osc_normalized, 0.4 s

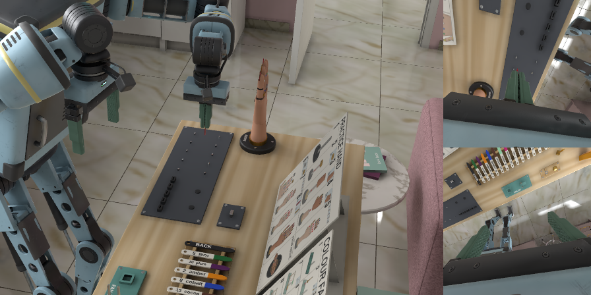R 401 -321 429, 0 0 -100, 0 -100 0, 110. L 410 164 178, -1 -1 -100, -98 -20 1, 1. Base. Camera 1004 -1190 1100, -31 77 -56, 92 39 3

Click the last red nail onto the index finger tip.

[0.000, 0.000, 0.000, 0.000, 0.000, 0.000, -1.00, 0.120, 0.481, 0.312, 0.000, 0.000, 0.000, 1.00, 0.000, 0.000, 0.000]
